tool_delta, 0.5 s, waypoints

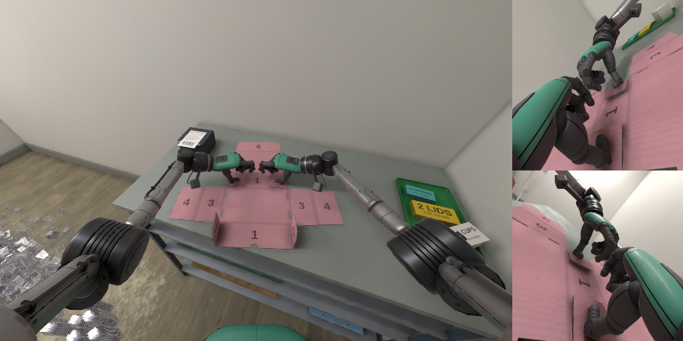R 45 507 481, -53 83 15, -80 -55 23, 30, tips 14 16 107, 16 77 108, 6 44 75, -10 40 66, -21 39 59. L -38 507 485, 54 83 12, -81 55 -18, 30, tips 15 -15 107, 16 -77 107, 6 -44 74, -10 -40 66, -21 -39 60. Base. Head 0 40. Camera 534, 0 70 71, 100 0 0

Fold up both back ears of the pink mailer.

R500501500505502499499t503501499i500500500m500500500l500500500 L500499500495502501498t502499499i500500500m500500500r500500500l500500500 B500500500 E501500
